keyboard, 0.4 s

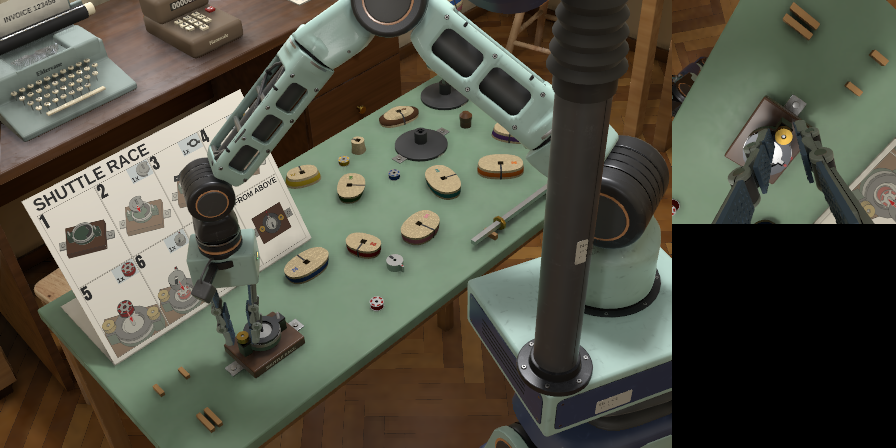R -241 972 907, 0 100 0, -100 0 -4, 27. Base. Camera 1042, -6 65 76, 100 10 0

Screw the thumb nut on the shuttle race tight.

> s1 q12 x15
